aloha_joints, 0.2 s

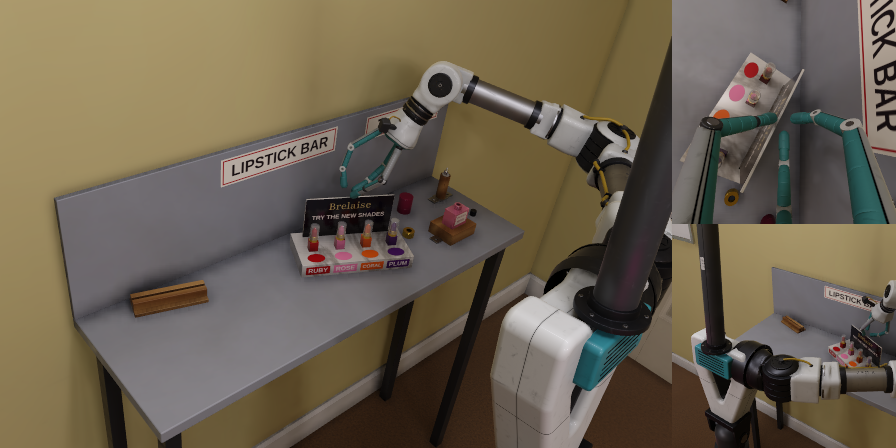R joints 96 62 -81 91 -77 72 -126, 634 -211 146, 30 42 -86, 89 -45 9, 20, tips 0 -17 199, 14 9 199, -14 8 199. Torso joints 279. Base. Camera -152 680 858, 56 -61 -56, -68 -73 11
[1.679, 1.078, -1.408, 1.595, -1.339, 1.257, -2.195, 0.12, 0.000, -0.017, 0.199, 0.014, 0.009, 0.199, -0.014, 0.008, 0.199, 0.279, 0.000, 0.000, 0.000]

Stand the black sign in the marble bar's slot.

[1.743, 1.066, -1.419, 1.575, -1.313, 1.302, -2.188, 0.12, 0.000, -0.017, 0.199, 0.014, 0.008, 0.199, -0.014, 0.009, 0.199, 0.278, 0.000, 0.000, 0.000]
